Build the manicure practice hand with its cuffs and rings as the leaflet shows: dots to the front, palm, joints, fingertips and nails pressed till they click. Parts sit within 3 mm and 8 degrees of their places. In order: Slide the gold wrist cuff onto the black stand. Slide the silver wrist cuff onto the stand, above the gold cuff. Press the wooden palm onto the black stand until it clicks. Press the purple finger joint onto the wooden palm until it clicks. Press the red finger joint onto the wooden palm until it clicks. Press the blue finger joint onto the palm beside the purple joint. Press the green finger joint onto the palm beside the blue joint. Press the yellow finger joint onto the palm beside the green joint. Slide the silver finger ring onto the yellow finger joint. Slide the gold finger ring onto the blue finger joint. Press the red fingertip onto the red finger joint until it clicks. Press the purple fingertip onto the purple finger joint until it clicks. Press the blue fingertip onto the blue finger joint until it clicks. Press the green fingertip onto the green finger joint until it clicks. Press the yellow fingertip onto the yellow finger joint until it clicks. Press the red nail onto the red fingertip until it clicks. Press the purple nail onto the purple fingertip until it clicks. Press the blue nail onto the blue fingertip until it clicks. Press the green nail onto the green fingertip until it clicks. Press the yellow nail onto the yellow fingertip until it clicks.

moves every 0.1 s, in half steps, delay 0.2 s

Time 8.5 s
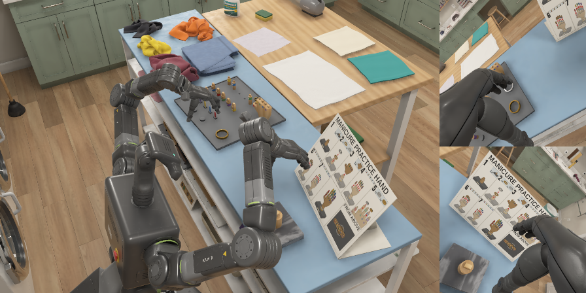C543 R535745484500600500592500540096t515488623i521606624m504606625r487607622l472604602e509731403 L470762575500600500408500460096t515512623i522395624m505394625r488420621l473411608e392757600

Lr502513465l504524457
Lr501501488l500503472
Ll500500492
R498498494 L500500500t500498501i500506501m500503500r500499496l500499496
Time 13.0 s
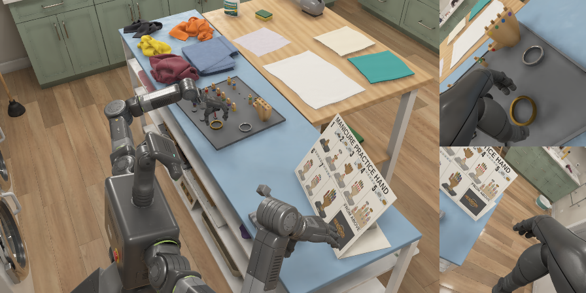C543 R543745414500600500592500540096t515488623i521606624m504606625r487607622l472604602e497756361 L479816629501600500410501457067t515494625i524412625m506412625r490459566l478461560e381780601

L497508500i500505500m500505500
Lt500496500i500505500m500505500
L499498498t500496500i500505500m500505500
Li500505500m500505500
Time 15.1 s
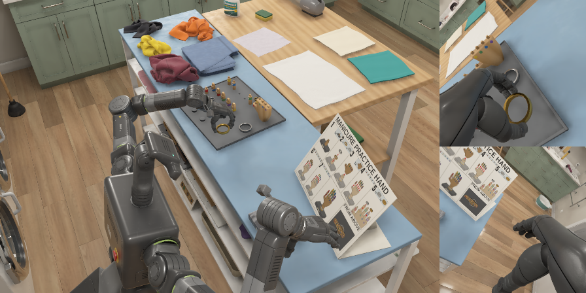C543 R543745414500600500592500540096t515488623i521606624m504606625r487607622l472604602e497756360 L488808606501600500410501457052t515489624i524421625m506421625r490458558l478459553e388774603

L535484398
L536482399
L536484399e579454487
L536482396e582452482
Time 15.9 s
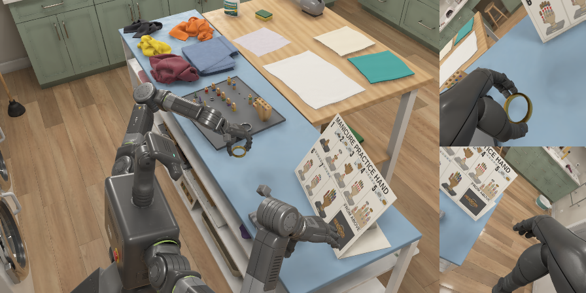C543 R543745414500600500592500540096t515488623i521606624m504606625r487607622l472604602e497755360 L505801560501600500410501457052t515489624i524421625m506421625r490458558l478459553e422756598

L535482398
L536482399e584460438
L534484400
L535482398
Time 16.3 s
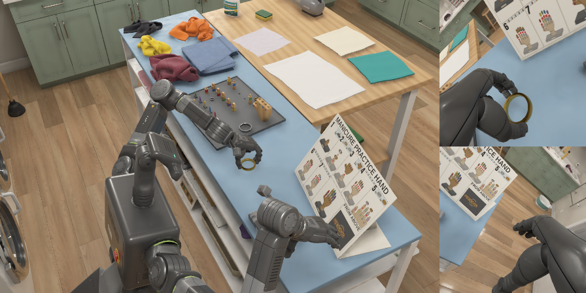C543 R544745413500600500592500540096t515488623i521606624m504606625r487607622l472604602e497756360 L513797539500600500410501457052t515489624i524421625m506421625r490458558l478459553e440748587

L534482400
L534482400e566474416
L534484400
L534486400
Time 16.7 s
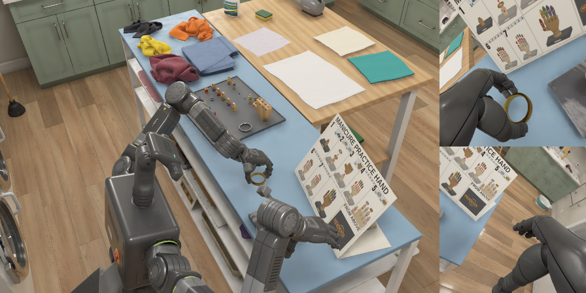C543 R543745413500600500592500540096t515488623i521606624m504606625r487607622l472604602e497755360 L521794517500600500410500457052t515489624i524421625m506421625r490458558l478459553e456742571

L534492400
L532500407e546496409
L523512429
L514520456
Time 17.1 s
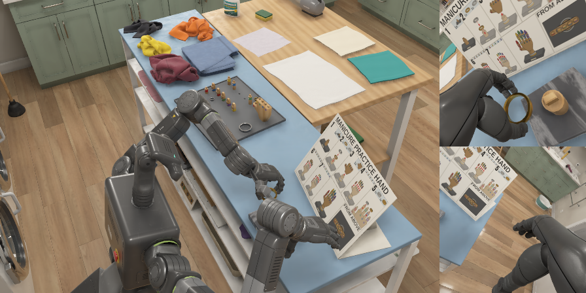C543 R543745413500600500592500540096t515488623i521606624m504606625r487607622l472604602e497755360 L528792498500600501410500457052t515489624i524421625m506421625r490458558l478459553e465741557

L505516481
L499506496
hold
hold
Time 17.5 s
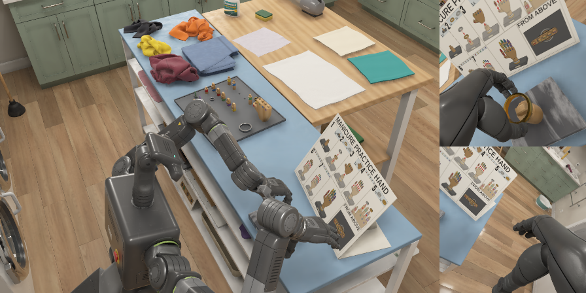C543 R543745413500600500592500540096t515488623i521606624m504606625r487607622l472604602e497755360 L532796487500600500410501457052t515489624i524421625m506421625r490458558l478459553e470742546

hold
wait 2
L498498504
hold
L497498502
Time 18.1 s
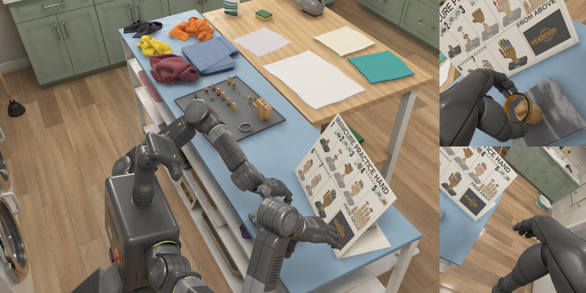C543 R543745413500600500592500540096t515488623i521606624m504606625r487607622l472604602e497755360 L532796487501600500410501457052t515489624i524421625m506421625r490458558l478459553e470742547

hold
hold
L497512502
L498526504497500500500
L498534504
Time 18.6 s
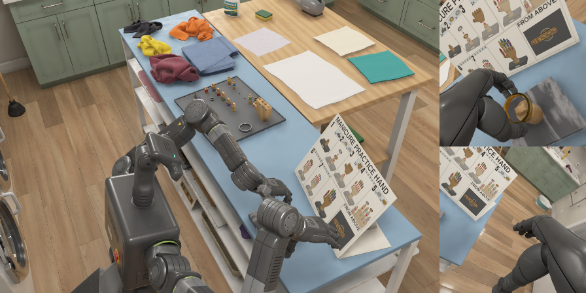C543 R543745413500600500592500540096t515488623i521606624m504606625r487607622l472604602e497755360 L532797487501600500410501457052t515489624i524421625m506421625r490458558l478459552e471742547

L500534503
L497540500
L497544500
L497546500e509516498
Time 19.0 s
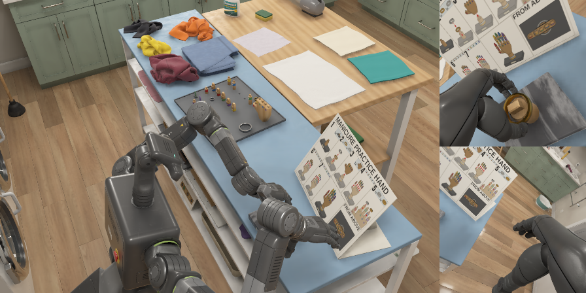C543 R543745413500600500592500540096t515488623i521606624m504606625r487607622l472604602e497755360 L532805488501600499410500457052t515489624i524421625m506421625r490458558l478459553e472746548

L498542501
L497528502
L497516502
hold
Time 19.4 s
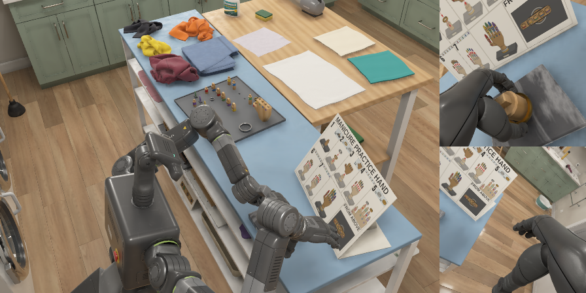C543 R543745413500600500592500540096t515488623i521606624m504606625r487607622l472604602e497755360 L532813488501600499410500457052t515489624i524421625m506421625r490458558l478459553e474749548

L497500500
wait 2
L497498500t500496500i500502500m500502500
L497496500t501500500i500500501m500501500
Lt500501500i500499500m500499500
Lt500501500i500498500m500498500
Lt500502500i500498500m500497500
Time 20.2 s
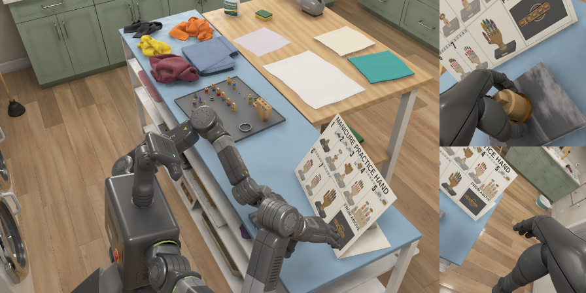C543 R544745413500600500592500540096t515488623i521606624m504606625r487607622l472604602e497755360 L532815488501600499410500457054t516490624i524420626m506421625r490458558l478459553e474750548

L497494502t500503500i500497500m500497500
L497476502t500505500i500493500m500493500r500500502l500501502
L498452501l500501504
L498424501t500502500r500501506
L496406505t499500500l500500503e478458497
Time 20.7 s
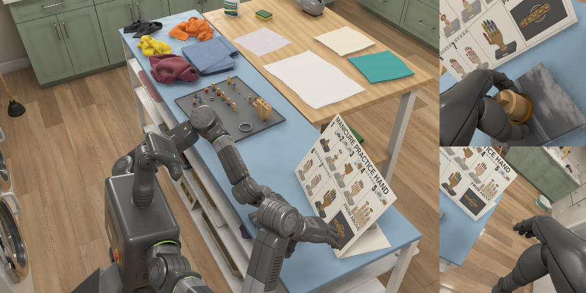C543 R544745413500600500592500540096t515488623i521606624m504606625r487607622l472604602e497755360 L532811488501600499410500457065t516494625i524414626m506414625r490458559l478460554e473748548

L494410528r500501504
L488430557t500499500r500500502l501500502
L485460585r500500502
L483488602e459502577
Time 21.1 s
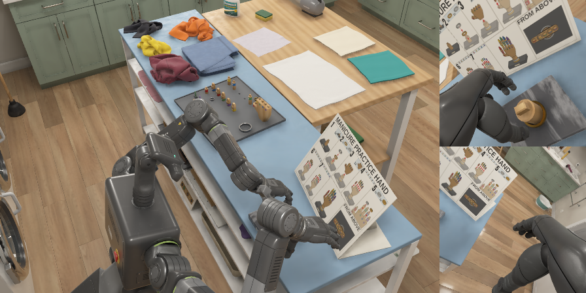C543 R543745413500600500592500540096t515488623i521606624m504606625r487607622l472604602e497755360 L531794491501600499410500457068t515495624i524412626m506412625r490460564l478460557e467741552

L483504609l500501501e454510581
L481508606e451516578
L481512606e450524576
L482510607e445524573
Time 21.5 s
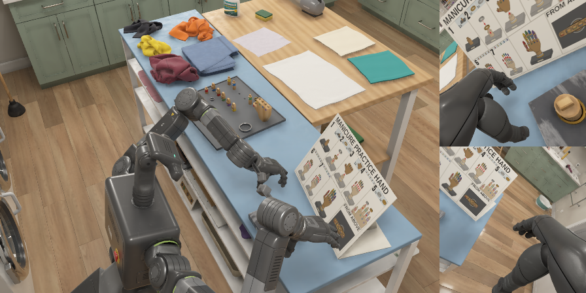C543 R543745414500600500592500540096t515488623i521606624m504606625r487607622l472604602e497756360 L528792512501600499410500457067t515494624i524412626m506412625r490459566l478461559e457743570

L482512607e443526567
L480512609503500500500e441526561
L482512607e440530556
L482512607e438534553
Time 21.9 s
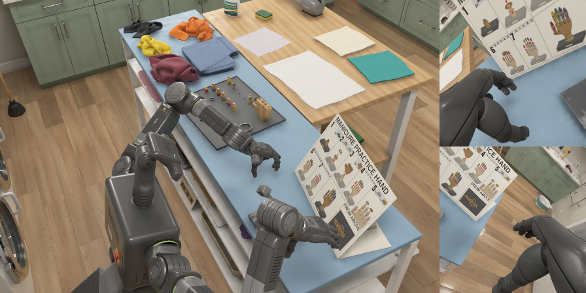C543 R543745413500600500592500540096t515488623i521606624m504606625r487607622l472604602e497755360 L525795535501600499410500457067t515494624i524412626m506412625r490459566l478461559e445748585

L482512607e437530546
L482512607
L482510607
L480512609
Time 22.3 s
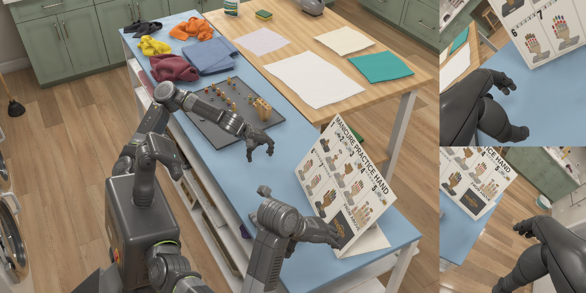C543 R543745414500600500592500540096t515488623i521606624m504606625r487607622l472604602e497756360 L521797555501600500410500457067t515494624i524412626m506412625r490459566l478461559e435753592

L482510607
L482512610e449522519
L482512607
L482510605
